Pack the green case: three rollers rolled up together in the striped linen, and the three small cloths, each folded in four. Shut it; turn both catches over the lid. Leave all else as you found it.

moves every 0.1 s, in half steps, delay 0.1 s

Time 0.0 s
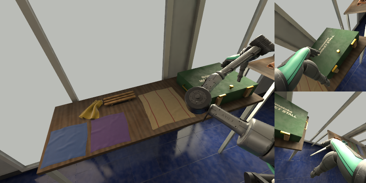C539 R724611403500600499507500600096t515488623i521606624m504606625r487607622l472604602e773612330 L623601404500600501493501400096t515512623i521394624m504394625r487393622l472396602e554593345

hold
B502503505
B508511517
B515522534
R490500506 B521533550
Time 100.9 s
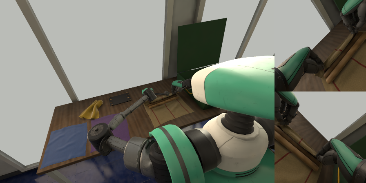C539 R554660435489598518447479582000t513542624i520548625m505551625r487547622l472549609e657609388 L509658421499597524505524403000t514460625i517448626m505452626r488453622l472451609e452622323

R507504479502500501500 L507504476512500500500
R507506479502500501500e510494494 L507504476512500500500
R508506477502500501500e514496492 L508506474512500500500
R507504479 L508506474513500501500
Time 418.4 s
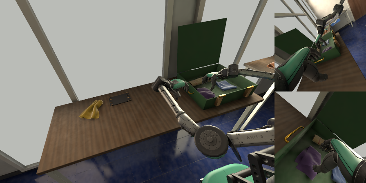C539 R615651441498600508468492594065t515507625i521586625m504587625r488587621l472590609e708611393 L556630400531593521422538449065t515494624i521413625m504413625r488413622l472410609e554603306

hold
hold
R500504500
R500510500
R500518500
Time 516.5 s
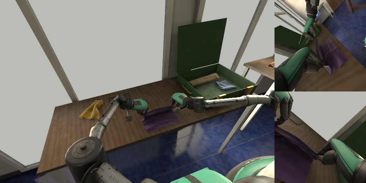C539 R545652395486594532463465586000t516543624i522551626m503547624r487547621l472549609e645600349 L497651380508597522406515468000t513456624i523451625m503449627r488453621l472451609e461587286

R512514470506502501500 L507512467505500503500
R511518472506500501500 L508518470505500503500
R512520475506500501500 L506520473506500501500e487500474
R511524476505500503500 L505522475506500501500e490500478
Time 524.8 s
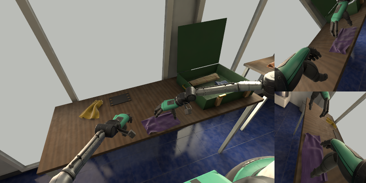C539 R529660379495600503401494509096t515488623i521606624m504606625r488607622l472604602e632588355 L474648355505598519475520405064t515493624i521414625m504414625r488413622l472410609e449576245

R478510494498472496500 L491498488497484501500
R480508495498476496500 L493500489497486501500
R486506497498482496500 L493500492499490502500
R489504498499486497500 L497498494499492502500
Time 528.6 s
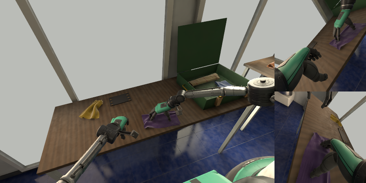C539 R523670383499600500401499515096t516487623i521606624m504607625r488607622l472604602e621591354 L471648352502598517488518402064t515493624i521414625m504414625r488413622l472410609e449576242

R502500513500522500500e498482503
R501500510500524500500t499501500
R501500510500524500500t499502500
R501500510500524500500t500502500
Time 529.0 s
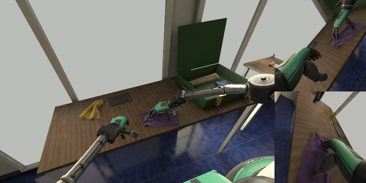C539 R524670386499600501405498530096t515488623i521606624m504607625r488607622l472604602e621588354 L471648352502598518488518402064t515493624i521414625m504414625r488413622l472410609e449577242

R501500510500522500500
R502500508500524500500t501503501
R504500509500524500500
R505500507500524500500
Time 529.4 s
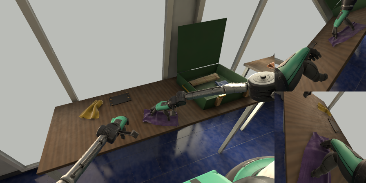C539 R524670388499600501411499546096t515490623i521606624m504607625r488607622l472604602e620586355 L471647352502598518488518402064t515493624i521414625m504414625r488413622l472410609e449577242

R504500505500524500500
R505500503500524500500t501501500
R503500502502524501500
R503500502502522501500
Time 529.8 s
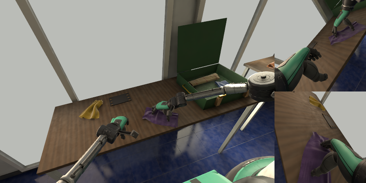C539 R525670389499600501419499558096t515492623i521606624m504607625r488607622l472604602e620587355 L471647352502598518488518402064t515493624i521414625m504414625r488413622l472410609e449577242

R504500500500522500500
R506500501500524500500e498500499
R505500499500524500500t501500500
R505500499500524500500
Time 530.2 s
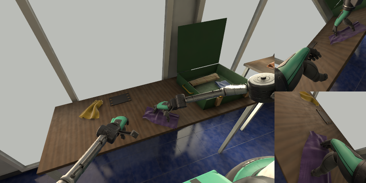C539 R526670389499600501429498570096t515492623i521606624m504606625r488607622l472604602e621588354 L471647352502598518488518402064t515493624i521414625m504414625r488413622l472410609e449577242

R505502499500522500500
R506500497500522500500
R506500497500524500500
R507502495500524500500
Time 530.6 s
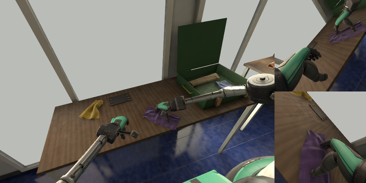C539 R527670389499600501443498582096t516492623i521606624m504606625r488607622l472604602e620589354 L471648352502598518488518402064t515493624i521414625m504414625r488413622l472410609e449576242

R509502496500524500500
R509500496500524500500
R507500495500524500500t501500500
R507500492501522498500e489500498
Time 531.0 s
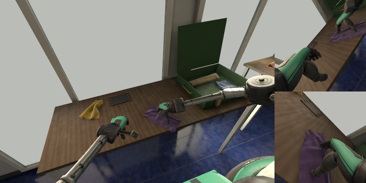C539 R529670388499600501458498591096t516492623i521606624m504607625r488607622l472604602e619591354 L471647352502598518488518402064t515493624i521414625m504414625r488413622l472410609e449576242

R508502491501522498500e489498498
R509500492500524500500
R509500492500524500500
R510502490500524500500
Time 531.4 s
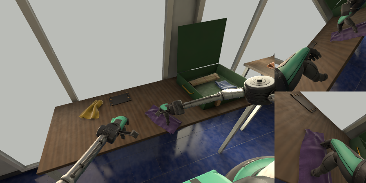C539 R530670387499600502473498596096t516492623i521606624m504607625r488607622l472604602e617591353 L471647352502598518488518402064t515493624i521414625m504414625r488413622l472410609e449576242

R510502487500522500500
R511500485500522500500
R512500484501520498500
R511500485501518498500
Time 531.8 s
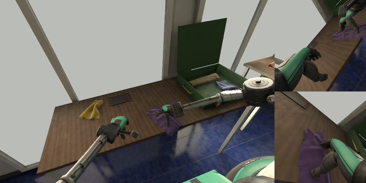C539 R533670384499600502488498599096t516492623i521606624m504607625r488607622l472604602e616592353 L471647352502598518488518402064t515493624i521414625m504414625r488413622l472410609e449576242

R509502489500514500500
R505502491500510500500t499500500
R503500495500506500500
hold
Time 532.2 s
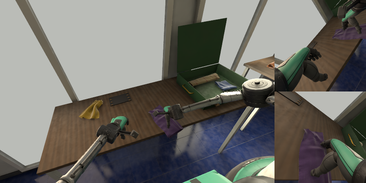C539 R534670382500600502497498600096t516492623i521606624m504607625r488607622l472604602e616593353 L471647352502598518488518402064t515493624i521414625m504414625r488413622l472410609e449576242

hold
hold
hold
hold
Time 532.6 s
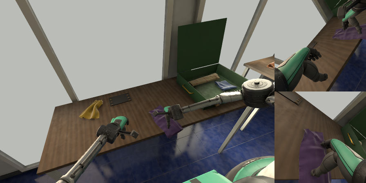C539 R534670382500600502498498600096t516492623i521606624m504607625r488607622l472604602e616593353 L471647352502598518488518402064t515493624i521414625m504414625r488413622l472410609e449576242

hold
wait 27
R504502498500504500500
R505502496500508500500
R506502497500512500500
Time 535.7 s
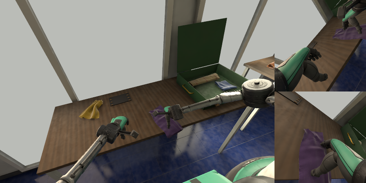C539 R534670382500600502501498600096t516492623i521606624m504607625r488607622l472604602e616593352 L471647352502598518488518402064t515493624i521414625m504414625r488413622l472410609e449576242

R506500497500512500500
R506500497500510500500
R504502498501508498500e493496500
Rm499500501
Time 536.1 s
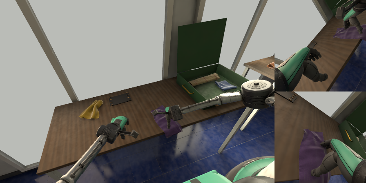C539 R535670381500600502507498600096t515492623i521606624m504607625r488607622l472604602e615594352 L471647352502598518488518402064t515493624i521414625m504414625r488413622l472410609e449576242

hold
Rt501500500
Rm500499500
hold
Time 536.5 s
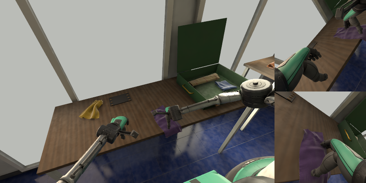C539 R535670381500600502508498600096t515492623i521606624m504607626r488607622l472604602e614593352 L471647352502598518488518402064t515493624i521414625m504414625r488413622l472410609e449577242

hold
hold
R501492498500498500500t500508502i500491501m500495500r500495500l500497502
R502484497500496500500m500489500r500489500l500492504
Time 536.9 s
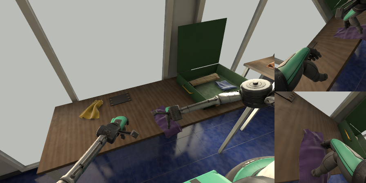C539 R536670381500600502508498600095t515493623i521603625m504605625r488605622l472603603e615593352 L471647352502598518488518402064t515493624i521414625m504414625r488413622l472410609e449577242

R505474491502490501500t500506501i500493501m500489500r500489500
R507470483502486501500i500497500m500495500r500495500l500498501
R510476471504482500500t500504500i500497500m500501500r500495500l500498501
R514488464507482500500t500514501i500492501m500498500r500495500l501495502
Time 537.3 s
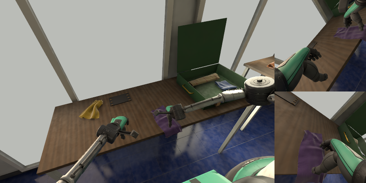C539 R536665379500600503501497600080t515500625i521595626m504595625r488596622l472598606e618591353 L471647352502598518488518402064t515493624i521414625m504414625r488413622l472410609e449577242

R515496458509482501500t500499500i500499500m500498500r499500500l500498501
R515496458508482502500i500502500r500502500e521490503
R515496458508482502500r500503500l500502499
R514496460509482501500
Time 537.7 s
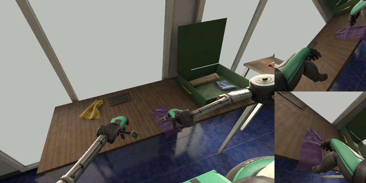C539 R539664371498600509488491599077t515501625i521594626m504594625r488594622l472595607e623589354 L471647352502598518488518402064t515493624i521414625m504414625r488413622l472410609e449577242

R515504462513484501500
R513508466519486504500
R509512473524488507500l500499500
R505514480527490506500e490514497
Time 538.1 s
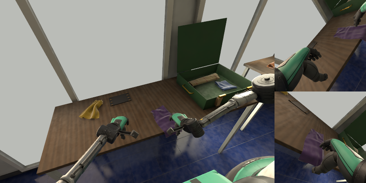C539 R542665364495598519478480595079t515500625i521594626m504594625r488595622l472596606e626589354 L471648352502598518488518402064t515493624i521414625m504414625r488413622l472410609e449576242

R502516485528492507500l500501500e482516495
R501518487528494507500l500501500e481520494
R502518489527494509500e482524492
R502520489527494509500e480526491
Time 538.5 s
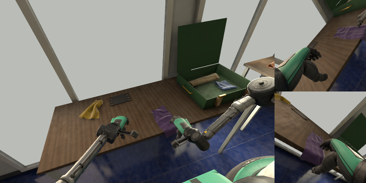C539 R542668361488591539474459587079t515500625i521594626m504594625r488595622l472596607e623594353 L471647352502598518488518402064t515493624i521414625m504414625r488413622l472410609e449576242

R503518490529494510500
R502518489530494508500e487540486
R502518492530494508500e497550482
R501518494529496510500e503554479
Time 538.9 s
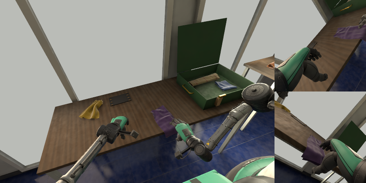C539 R542671360480580556473440576079t515500625i521594626m504594625r488595622l472596607e620601350 L471648352502598517488518402064t515493624i521414625m504414625r488413622l472410609e449577242

R502516497528496511500e504552477
R502516497529496510500e505550475
R502516497529496510500e506550473
R501514498528496511500e505548471
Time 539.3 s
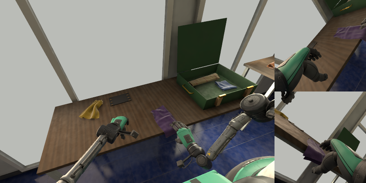C539 R542673360474568569476427564079t515500625i521594626m504594625r488595622l472596607e621609347 L471647352502598518488518402064t515493624i521414625m504414625r488413622l472410609e449577242

R503512499525498509500e507544472
R502510501523498508500e507538472
R500508500517498507500e507530476
R500506500513498505500e504522484
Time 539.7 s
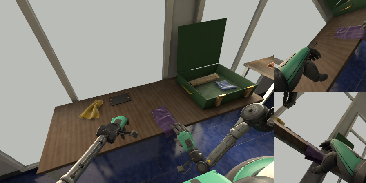C539 R542675360468553579480415549079t515500625i521594626m504594625r488595622l472596607e622619340 L471647352502598518488518402064t515493624i521414625m504414625r488413622l472410609e449576242

hold
hold
hold
hold
R500500504
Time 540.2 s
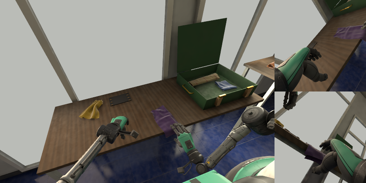C539 R542676360467550580481413546079t515500625i521594626m504594625r488595622l472596607e622621339 L471647352502598518488518402064t515493624i521414625m504414625r488413622l472410609e449577242

R497502510502500501500e507508492
R496502516503500502500e509512489
R495504520505500503500e506512490
R494502522505500503500e502508492
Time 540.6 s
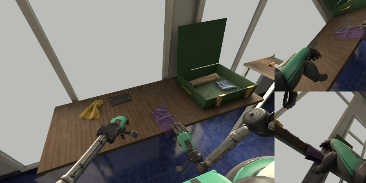C539 R541676362467548581482412545079t515500625i521594626m504594625r488595622l472596607e623622338 L471647352502598518488518402064t515493624i521414625m504414625r488413622l472410609e449576242

R493502521503500502500e502508492
R492500523503500502500e504506493
R494502522e503506495
R495500520e501502498
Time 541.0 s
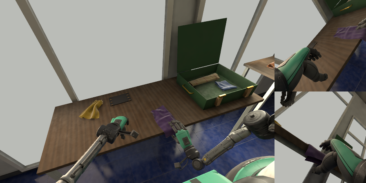C539 R539676367466546582483411542079t515500625i521594626m504594625r488595622l472596607e624624336 L471648352502598518488518402064t515493624i521414625m504414625r488413622l472410609e449576242

R496498519
R497496514
R497498510
hold
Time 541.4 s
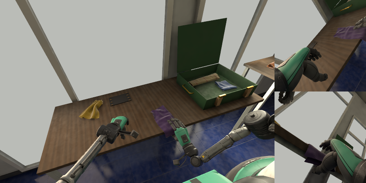C539 R538676370466545582483411542079t515500625i521594626m504594625r488595622l472596607e624624336 L471647352502598518488518402064t515493624i521414625m504414625r488413622l472410609e449576242

hold
hold
R501496498
R501492498
R501488498
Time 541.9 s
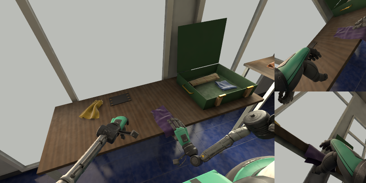C539 R538676370466545582483411542079t515500625i521594626m504594625r488595622l472596607e624623337 L471647352502598518488518402064t515493624i521414625m504414625r488413622l472410609e449576242

R499486497
R500484496
R501484494
R502484492
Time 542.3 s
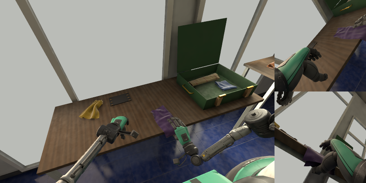C539 R538673370466546582483411542079t515500625i521594626m504594625r488595622l472596607e625622338 L471647352502598518488518402064t515493624i521414625m504414625r488413622l472410609e449576242

R505486491
R503486490
R503488490
R503486490
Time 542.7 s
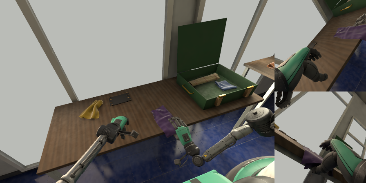C539 R539670368466546582483411542079t515500625i521594626m504594625r488595622l472596607e626622338 L471647352502598518488518402064t515493624i521414625m504414625r488413622l472410609e449576242

R502486492
R502484492498500499500
R501484494
R502482497497500498500
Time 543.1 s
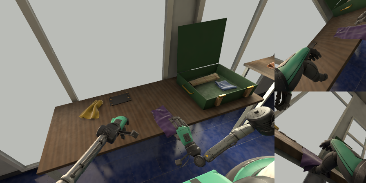C539 R540667366467546582483411543079t515500625i521594626m504594625r488595622l472596607e628621339 L471647352502598518488518402064t515493624i521414625m504414625r488413622l472410609e449576242

R501484498
R501484498497500498500e503488511
R500486500497500498500
R500488500497500498500
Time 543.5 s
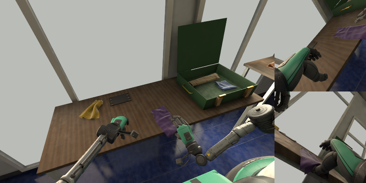C539 R540664366467549581481413545079t515500625i521594626m504594625r488595622l472596607e629619341 L471648352502598518488518402064t515493624i521414625m504414625r488413622l472410609e449577242

R500492500
hold
hold
hold
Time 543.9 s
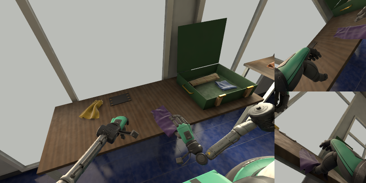C539 R540663366467550580481413546079t515500625i521594626m504594625r488595622l472596607e630618341 L471647352502598518488518402064t515493624i521414625m504414625r488413622l472410609e449577242

R500500500t500504500i500496500m500495500r500495500l500488503
R500502500498500499500
R501504498t500504500m500495500r500495500l500491501
R502504497497500501500t500504500i500497500m500495500r500495500l500495500
R502504497497500501500t500504500i500497500m500495500r500495500l500496500
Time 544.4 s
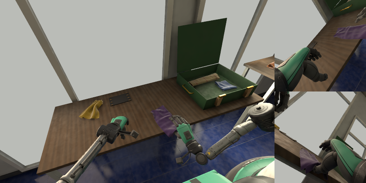C539 R540664366468551580481414547071t515504625i521591626m504589625r488589622l472583609e630618341 L471647352502598518488518402064t515493624i521414625m504414625r488413622l472410609e449577242

R502504497t500504500i500497500m500495500r500495500l500495500
R502506497498500499500t500504500i500496500m500495500r500495500l500495500
R502506497498500499500t499504500m500495500r500495500l500495500
R501504498497500498500t499504500i500496500m500495500r500495500l500495500
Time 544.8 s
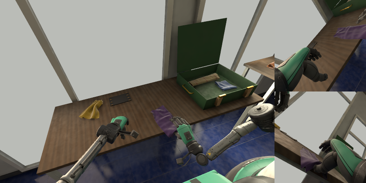C539 R540665365468552579481414548060t515509625i521586626m504582626r488583622l472577609e630619341 L471647352502598518488518402064t515493624i521414625m504414625r488413622l472410609e449577242

R501504498t500504500i500496500m500495500r500495500l500495500
R502504497498500499500t500504500i500496500m500495500r500495500l500495500
R500506496498500499500t500504500i500496500m500495500r500495500l500495500
R500506496t500505500i500495500m500495500r500495500l500495500
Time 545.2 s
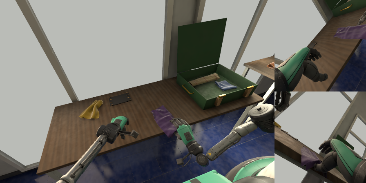C539 R540666364468553578480415549050t515513625i521581626m504576626r488576622l472571609e630619341 L471647352502598518488518402064t515493624i521414625m504414625r488413622l472410609e449577242

R502504497498500499500t500505500i500495500m500495500r500495500l500495500
R502504497498500499500t500505500i500495500m500495500r500495500l500495500
R501504498t500505500i500494500m500495500r500495500l501495500
R501506498498500499500t500505500i500494500m500495500r500495500l501495500
